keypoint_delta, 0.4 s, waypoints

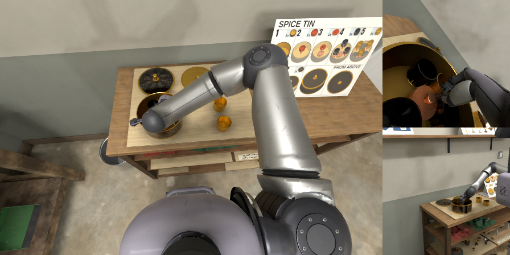R -97 534 345, 5 97 23, 11 -24 97, 2, tips 12 28 105, 20 41 105, 5 45 106, -8 36 47. Base. Head -5 64. Camera 593, 0 90 44, 100 0 0

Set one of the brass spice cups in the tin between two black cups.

R501474500498503486501496513t501496500i500514502m500507500r500499505 B500500500 E500500
